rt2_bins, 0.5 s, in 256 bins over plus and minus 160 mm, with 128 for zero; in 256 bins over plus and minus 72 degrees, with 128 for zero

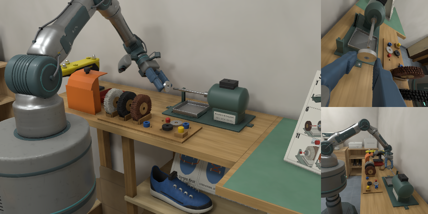R 606 -2 89, -15 -79 -60, -97 -1 25, 45. Base. Camera -480 -954 569, 70 62 -37, 65 -76 -3

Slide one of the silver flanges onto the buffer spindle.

0 129 121 126 128 128 128 154 128 128 128
